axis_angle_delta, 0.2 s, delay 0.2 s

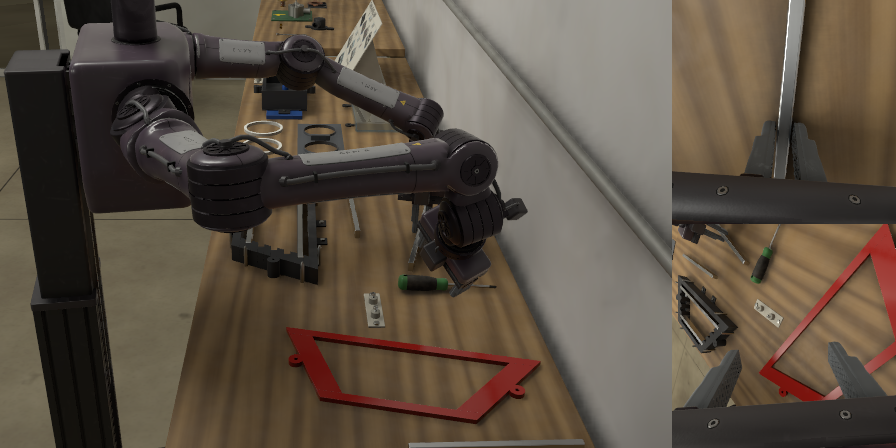R 487 -380 253, 10 67 -73, 38 -71 -60, 80. L 650 177 24, 0 1 -100, 91 -42 -1, 15. Base. Camera 95 -1364 845, 20 87 -45, 98 -21 2

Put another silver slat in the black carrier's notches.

right position: 0.0 0.0 0.0
left position: 0.0 0.0 0.4; rotation: -0.16 -0.94 0.31 0.1; gripper: 0.0
base: 0.0 0.0 0.0
